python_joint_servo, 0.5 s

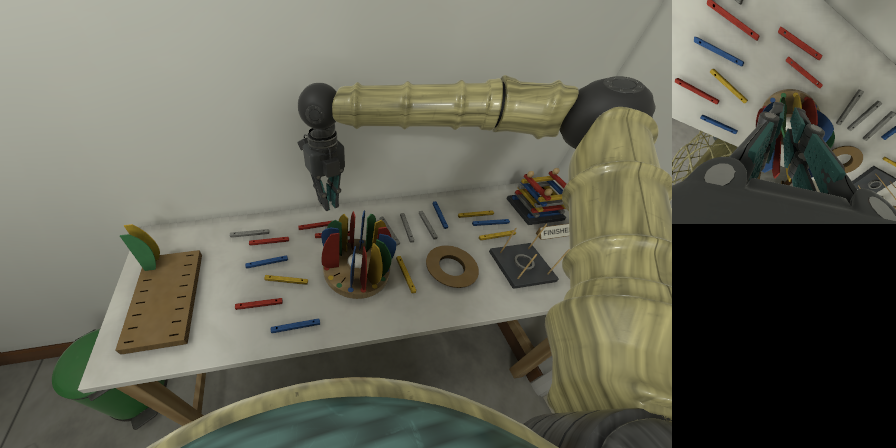R joints 100 44 80 109 -81 -88 -126, 685 -151 216, -9 -3 -100, 17 -99 2, 12. Torso joints 661. Base. Camera 127 -22 730, 66 -18 -73, -26 -97 0
arm.servo_j([1.741, 0.770, 1.391, 1.906, -1.412, -1.541, -2.192])
arm.gripper.move(0.012)
torso.move(0.661)
base.move(0.000, 0.000, 0.000)

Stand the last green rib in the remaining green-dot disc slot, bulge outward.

arm.servo_j([1.733, 0.569, 1.403, 1.811, -1.377, -1.501, -1.665])
